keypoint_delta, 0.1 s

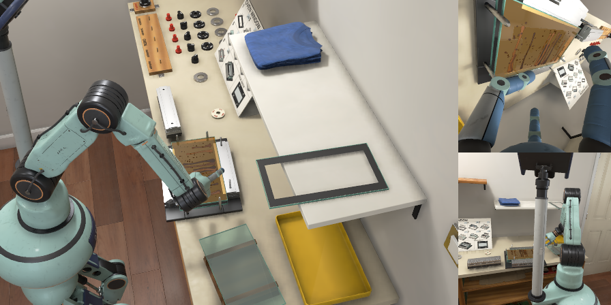R -136 1357 1131, 2 69 73, 1 -73 69, 99, tips 0 -8 147, 71 41 147, -71 41 147. Base. Camera 1491, -2 73 68, 100 3 0

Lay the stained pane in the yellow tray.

R523517452485489521466484501i500500499m500499500 B500500500
